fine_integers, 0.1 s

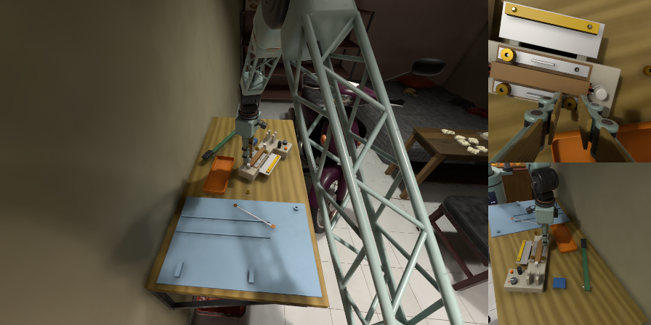R 837 263 94, 0 0 -100, -94 35 0, 26. Camera 63 217 760, 73 6 -68, 9 -100 0
83719,26300,9417,17885,-25827,48,2607

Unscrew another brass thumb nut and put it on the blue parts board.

83718,26298,9417,13001,-28592,47,2612
